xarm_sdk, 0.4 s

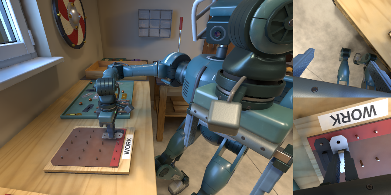R 457 -147 48, -1 0 -100, 59 80 0, 11. L 415 243 250, 0 0 -100, 0 -100 0, 110. Base. Camera 613 307 455, -52 -72 -46, -82 58 2
right.set_servo_cartesian([456.6, -147.4, 48.1, -180.0, -0.4, 143.5])
right.set_gripper_position(83)
left.set_servo_cartesian([414.7, 242.9, 250.3, 179.9, 0.0, 0.0])
left.set_gripper_position(850)
base.move(0.0, 0.0, 0.0)

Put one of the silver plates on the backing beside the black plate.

right.set_servo_cartesian([456.7, -147.1, 36.7, -180.0, -0.4, 143.5])
right.set_gripper_position(0)
base.move(-0.1, -0.1, 0.0)
